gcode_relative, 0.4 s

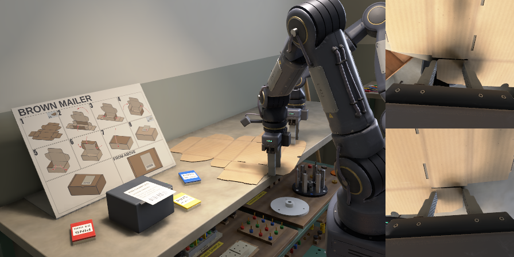R 402 -203 866, -1 5 -100, 20 -98 -5, 51. L 345 75 866, 1 -5 -100, 20 -98 5, 52. Base. Camera -99 1005 1297, 61 -74 -28, -78 -62 -5

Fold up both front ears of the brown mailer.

T1 G91 G1 X-2.7 Y11.2 Z28.1 A0.3 B0.2 C-0.1 S49.2
T2 G91 G1 X1.4 Y-10.8 Z27.2 A-0.3 B0.0 C0.1 S50.1
